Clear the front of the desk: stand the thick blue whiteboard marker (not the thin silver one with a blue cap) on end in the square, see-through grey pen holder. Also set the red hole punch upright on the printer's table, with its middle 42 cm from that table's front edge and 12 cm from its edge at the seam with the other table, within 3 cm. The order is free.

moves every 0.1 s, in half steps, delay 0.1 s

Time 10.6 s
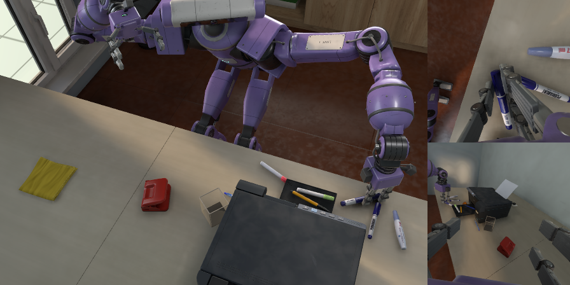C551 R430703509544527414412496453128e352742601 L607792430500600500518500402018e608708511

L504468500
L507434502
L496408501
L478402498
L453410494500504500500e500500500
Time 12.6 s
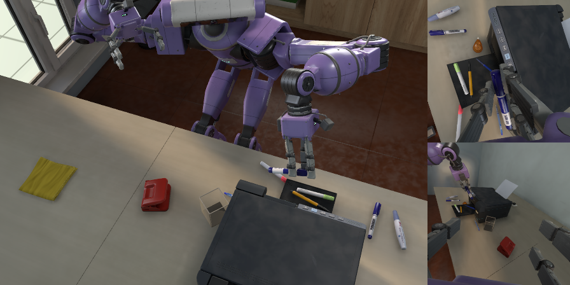C551 R430703509544527414412496454128e352742601 L544738421508585447452457424018e604710502

L427470489480522480500
L427472489479522478500
L426472490478522476500
L422472491478520476500e447518439
L420478492478518476500e436516439
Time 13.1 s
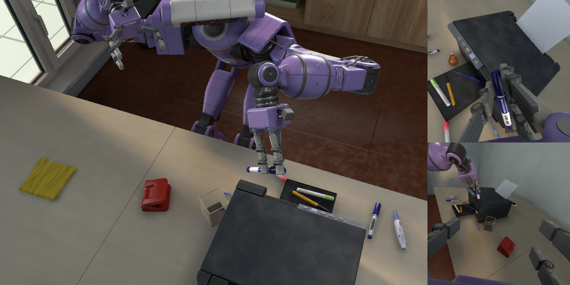C551 R430703509544527414412496454128e352742601 L523730418510570429428456446018e593716485

L418482492478518476500e429514441
L415488491479518474500
L412496493479518472500
L409516496479516472500e425512455
L413536501479514474500e432494468
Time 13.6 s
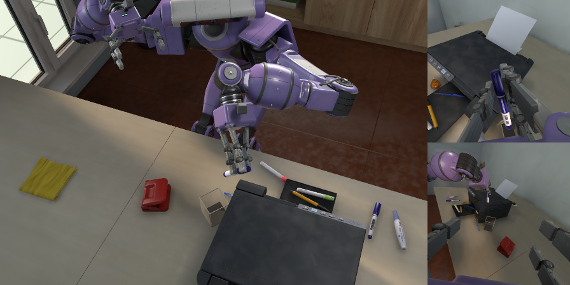C551 R430703509544527414412496454128e352742601 L500725416512552415411467468018e573721469

L435554503482512475500e454490481
L460568507486510480500e470492490
L479568508490508485500e483504494
L489558506493504488500e489508493
L495534504497502493500e492502497
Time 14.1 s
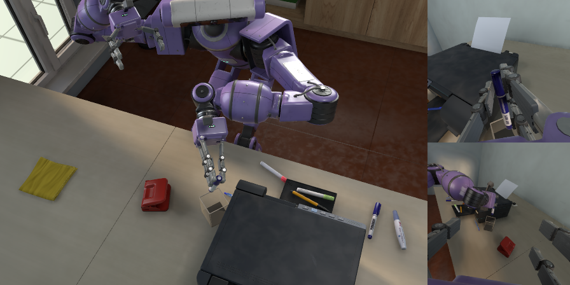C551 R430703509544527414412496454128e352742601 L484740417512534407403484481018e560720463

hold
hold
L500500500
hold
L500506500
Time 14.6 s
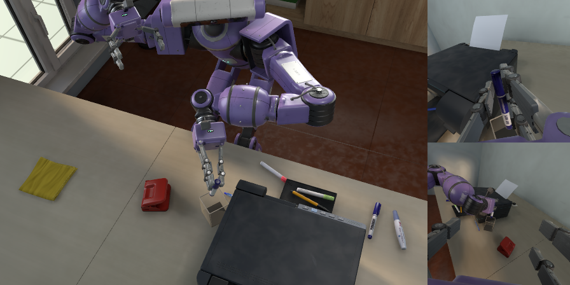C551 R430703509544527414412496453128e352742601 L484744418513533406402487482018e559720463

L502528499
L500554500
L500570500
L500572500
L500568500e494518496
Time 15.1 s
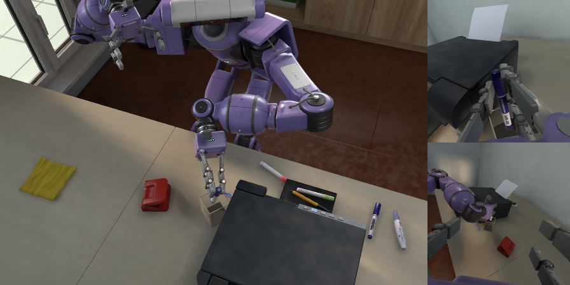C551 R430703509544527414412496453128e352742601 L484757418513533406403487482018e559726462

L500560500e492502497
L501546502e490504497
L501534502e495510498
L500518500
hold
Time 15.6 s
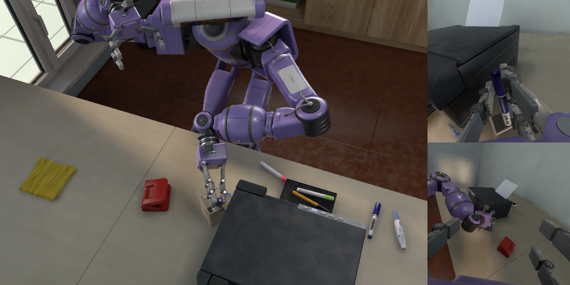C551 R430703509544527414412496453128e352742601 L484770418513532406403487482018e557729461

hold
hold
L500500500500500500510
hold
hold
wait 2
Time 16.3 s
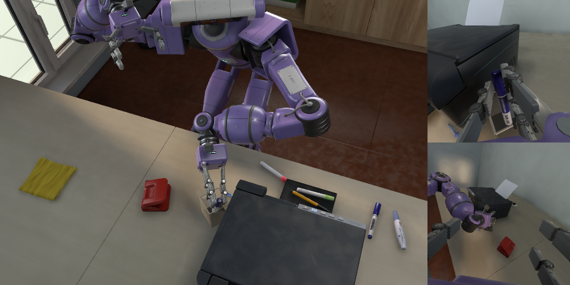C551 R430703509544527414412496453128e352742601 L484770418513533406403487482027e557730461

hold
L500496500
L500480500
L500462500
L500448500
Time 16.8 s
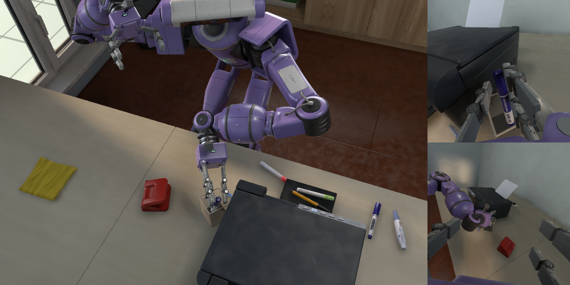C551 R430703509544527414412496453128e352742601 L484767418513533406402487482028e557729461

L500442500
L500442500e502470506
L500450500e504474505
L500470500e503486503
Le503492501
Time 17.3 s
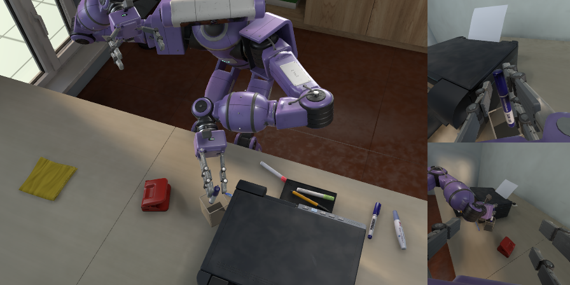C551 R429703509544527414412496453128e352742601 L484753418513533406402487482028e559722462

hold
L500500500
hold
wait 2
L511526500499502498500
L520552501500502496500
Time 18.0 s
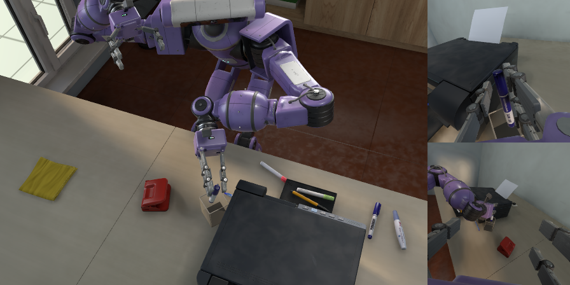C551 R430703509544527414412496453128e352742601 L484752418513533406402487482028e559721462

L517562500500502496500
L509560501
L505550502501500497500
L502538499
L498518494500500500500
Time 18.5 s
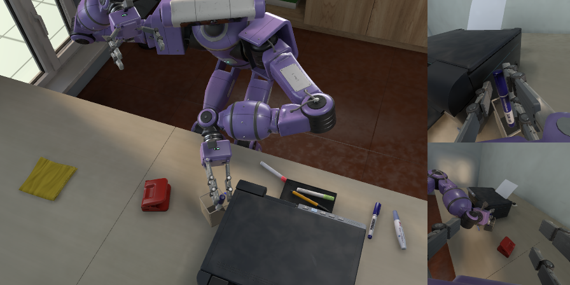C551 R430703509544527414412496453128e352742601 L487767418513532406402490483028e561728462

L494504489e493496498
L491496488
L491496488
hold
hold
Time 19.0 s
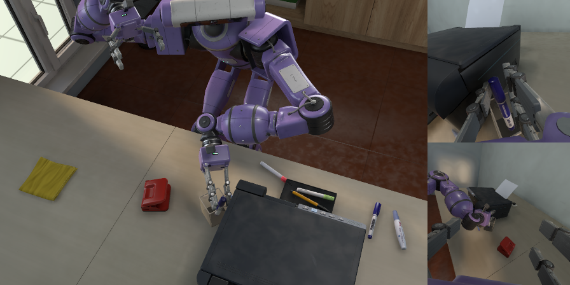C551 R430703509544527414412496453128e352742601 L486769415513532406402490483028e559729461

hold
L500482500
L500464500
L500450500
L500446500
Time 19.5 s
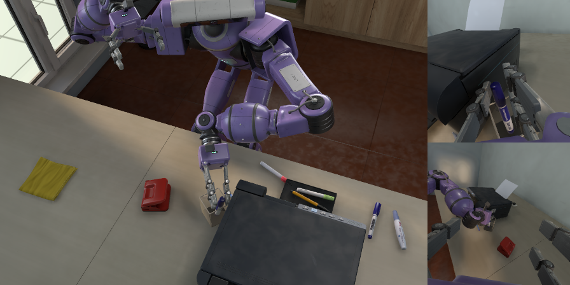C551 R430703509544527414412496453128e352742601 L486765415513532406402490483028e560727462

L500446500e507472506
L502452499e505470507
L500470500e501482504
Le500500500
hold
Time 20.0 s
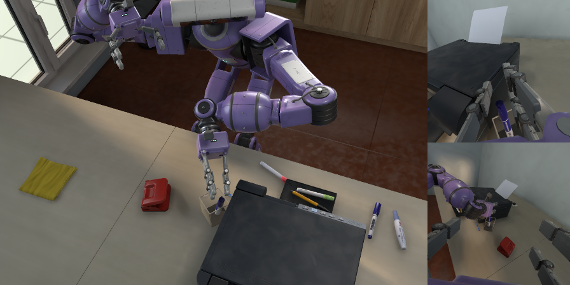C551 R430703509544527414412496453128e352742601 L486752415512533406402490483028e561720463

hold
L477494517506506493540
L453492535517512487540
L443494541522518483540
L448496539521520481540e467474493
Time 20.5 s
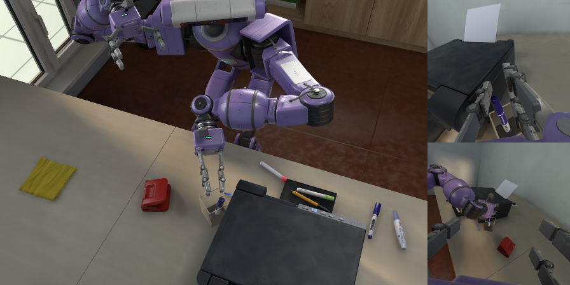C551 R430703509544527414412496453128e352742601 L481752419510537408401496488028e557720462

L457500533521522481540
L462502529523522483540
L467506525524524485540
L471508524522526485540
L474508523520526484540
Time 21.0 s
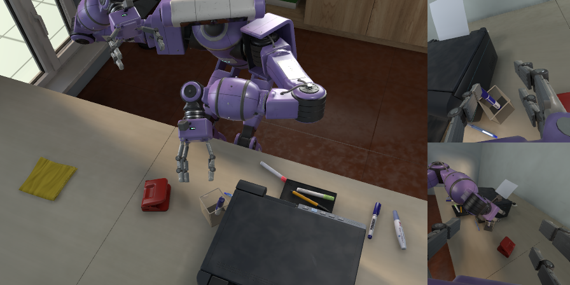C551 R429703509544527414412496453128e352742601 L469752428499555417401513509073e552715461

L475508520518526485540
L474508516518528487500
L476510515519528488500
L476510515519528488500
L477510513517530489500
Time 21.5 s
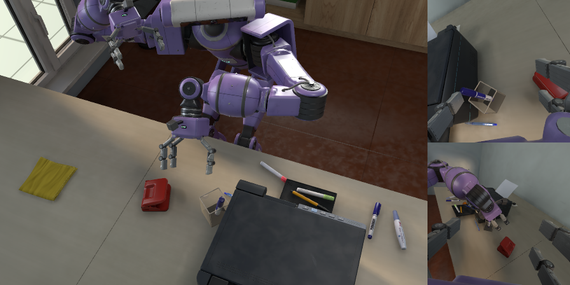C551 R430703509544527414412496453128e352742601 L462754434488570430410522538128e552713462

L477512513515530490500e503494503
L479512512515530490500
L476510511516532492500
L476512509516532492500
L475512507514532492500
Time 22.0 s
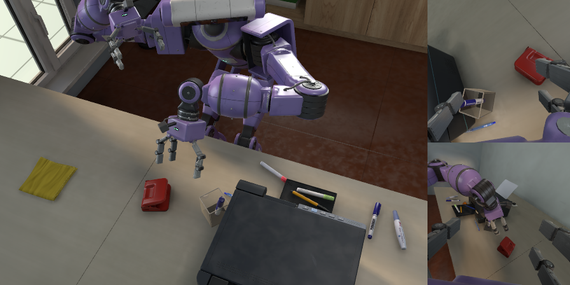C551 R430703509544527414412496453128e352742601 L455757437478582447428523565128e553713462

L474512505513532495500
L474512504514532497500
L474512504514534497500
L472514500512534498500
L473514497511534500500
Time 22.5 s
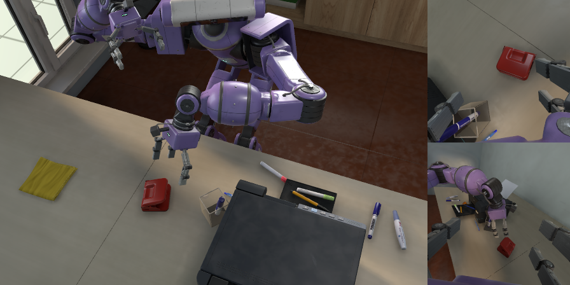C551 R430703509544527414412496453128e352742601 L448761439469589467453516587128e551716461

L471514498511534500500e487512494
L471516496511534500500e483512494
L469518497511532502500
L469520497510532503500
L467522497508530503500
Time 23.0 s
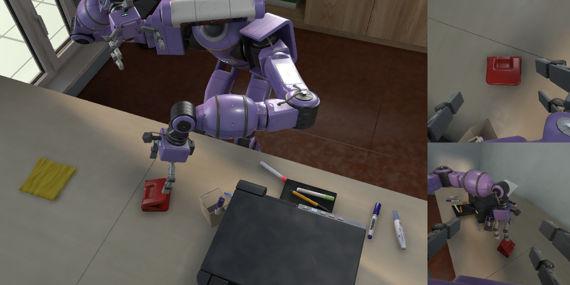C551 R429703509544527414412496454128e352742601 L440765438462592489484506599128e546720459

L468524499508526503500
L475534501505516502500
L483542500501506502500
L493528498501502502500
hold
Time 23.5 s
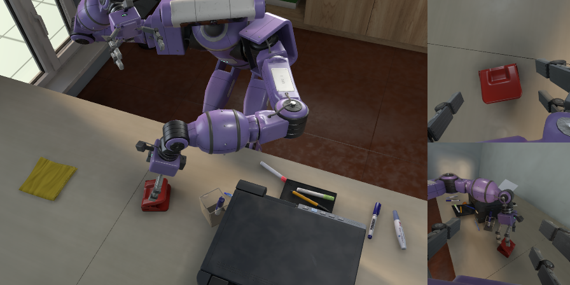C551 R430703509544527414412496454128e352742601 L433773438459591502504500600128e539727457

L500498500
hold
L500504500
L499528498
L497554499
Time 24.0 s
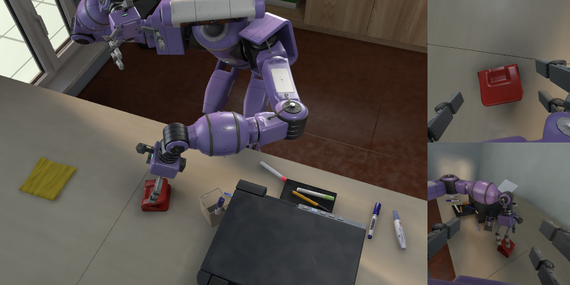C551 R430703509544527414412496453128e352742601 L432775438458591502504499600128e539728457

L497564499
L498558501e502520499
L498546501
L498534501
L498520501
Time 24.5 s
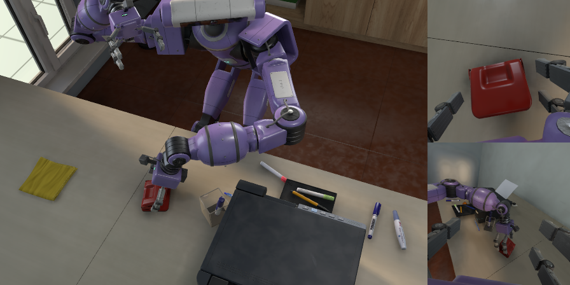C551 R430703509544527414412496453128e352742601 L432789437459591502504499600128e539734457

hold
L500498500
hold
L500500500500500500460
L500500500500500500460
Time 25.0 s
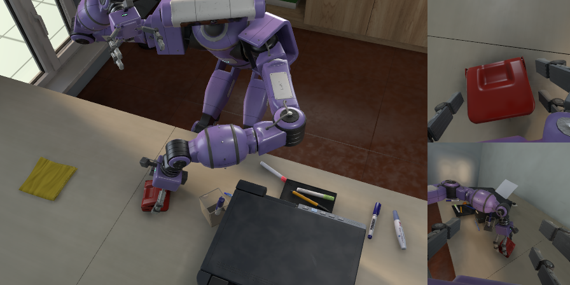C551 R430703509544527414412496453128e352742601 L432792437459591502504499600128e539735457

L500500500500500500460
hold
L500500500500500500460
L500500500498500501460
L500500500498500501490
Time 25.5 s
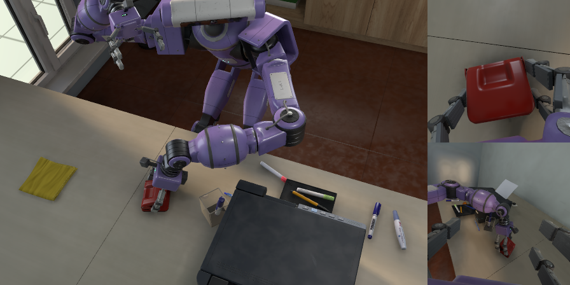C551 R430703509544527414412496453128e352742601 L432792438459591502504499600104e539735457

L500500500500500500490
L500500500500500500490
hold
hold
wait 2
L500478494500496500500
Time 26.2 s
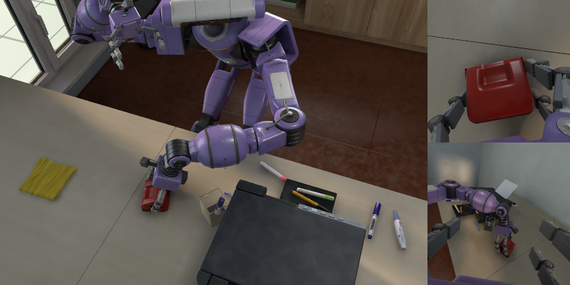C551 R430703509544527414412496453128e352742601 L432792438459591502504500600104e539735457

L499458485500492500500
L496456472499482498500
L498468460499472498500
L496480455499468498500
L497490452499466498500
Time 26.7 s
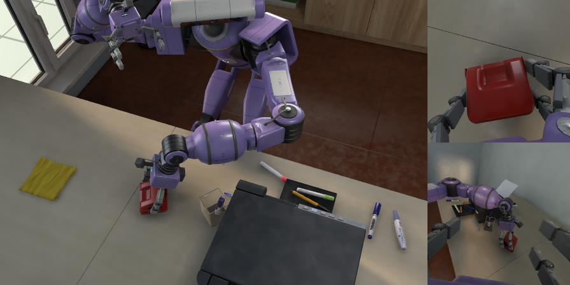C551 R429703509544527414412496453128e352742601 L431783430460591495487500599104e537731457

L497494452500466500500
L498496454498468501500
L496500456498468501500
L496502456499470503500
L497502458499474503500
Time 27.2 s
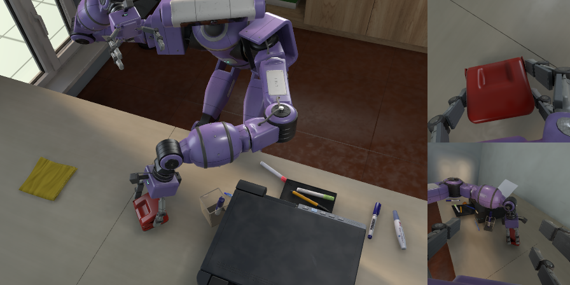C551 R430703509544527414412496454128e352742601 L430783418464592483457500590104e532730456

L497506463499478503500e483496500
L497512469498484501500
L499518475498492501500
L500516487498496501500
hold
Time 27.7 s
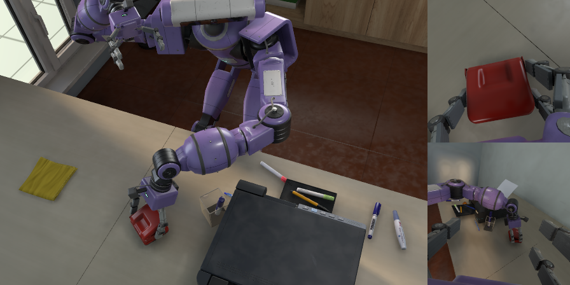C551 R429703509544527414412496453128e352742601 L429787409466591477444500583104e528730456

hold
hold
L500510500
L500522500
L501524502
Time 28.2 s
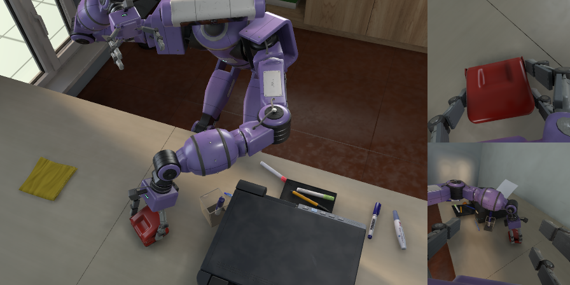C551 R430703509544527414412496453128e352742601 L429788409466591477443500582104e528731456

L501516502
L500508500
hold
hold
L502502499500500500524
hold
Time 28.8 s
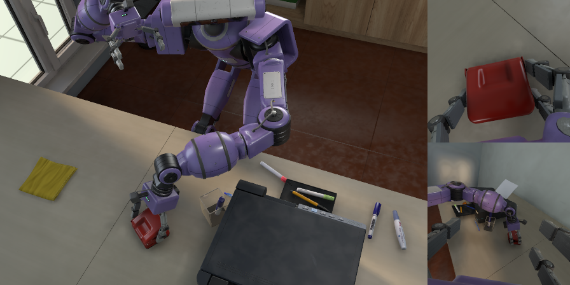C551 R430703509544527414412496453128e352742601 L429792409465591477443500582104e528733456

hold
hold
hold
hold
L500496500
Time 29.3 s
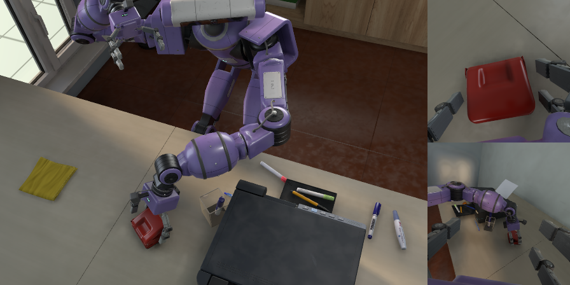C551 R430703509544527414412496453128e352742601 L429792409465591477443500582128e528733456

L501476502
L501452502
L503432501
L503422503
L507418506
